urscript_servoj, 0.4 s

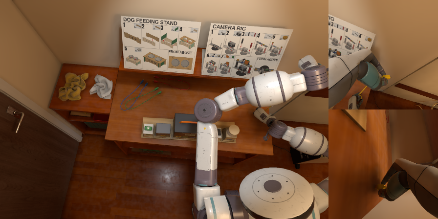R joints 97 73 -76 133 24 -66 21, 676 -323 798, 40 -51 -76, 79 62 1, 6, tips 22 38 153, 24 75 155, 9 55 93. L joints 140 -2 -59 83 65 -87 117, 694 -367 1315, 2 -76 -65, -95 -21 22, 0, tips 22 -44 153, 24 -72 155, 9 -56 79. Torso joints 291. Base. Camera 195 414 2181, 38 -4 -93, -8 -100 1
servoj([1.6872, 1.2702, -1.3191, 2.3236, 0.4200, -1.1444, 0.3697]) # right
rq_move(242) # right
set_thumb([0.022, 0.038, 0.153]) # right
set_index([0.024, 0.075, 0.155]) # right
set_middle([0.009, 0.055, 0.093]) # right
servoj([2.4459, -0.0326, -1.0335, 1.4496, 1.1392, -1.5193, 2.0378]) # left
rq_move(255) # left
set_thumb([0.022, -0.044, 0.153]) # left
set_index([0.024, -0.072, 0.155]) # left
set_middle([0.009, -0.056, 0.079]) # left
set_torso([0.291])
set_base([0.000, 0.000, 0.0000])

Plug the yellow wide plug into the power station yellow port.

rq_move(255) # right
set_thumb([0.024, 0.061, 0.146]) # right
set_index([0.027, 0.052, 0.147]) # right
set_middle([0.009, 0.054, 0.089]) # right
rq_move(254) # left
set_thumb([0.026, -0.068, 0.144]) # left
set_index([0.028, -0.048, 0.146]) # left
set_middle([0.009, -0.055, 0.079]) # left
set_base([0.000, 0.000, -0.0003])
